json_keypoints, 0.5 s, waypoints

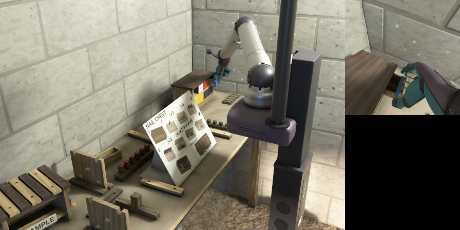R 536 -573 161, 36 1 -93, 4 -100 0, 76, tips 15 1 125, 23 92 126, 6 92 126, -10 40 66, -21 39 59. Base. Camera -397 1360 930, 50 -75 -43, -84 -54 -3
{"arm": {"points": [493.2, -574.5, 272.8, 534.5, -525.4, 160.7, 538.1, -621.1, 161.0], "thumb": [14.8, 1.4, 124.6], "index": [23.5, 92.1, 125.7], "middle": [6.0, 92.2, 125.7], "ring": [-9.7, 40.5, 65.6], "little": [-21.3, 38.8, 59.0]}, "base": [0.0, 0.0, 0.000]}

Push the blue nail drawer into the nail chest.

{"arm": {"points": [467.0, -535.6, 252.2, 520.9, -485.7, 145.8, 524.1, -581.9, 145.9], "thumb": [15.4, 1.3, 123.9], "index": [23.5, 92.8, 125.7], "middle": [5.9, 92.8, 125.8], "ring": [-9.8, 40.4, 65.4], "little": [-20.9, 38.9, 59.2]}, "base": [0.0, -0.1, 0.000]}
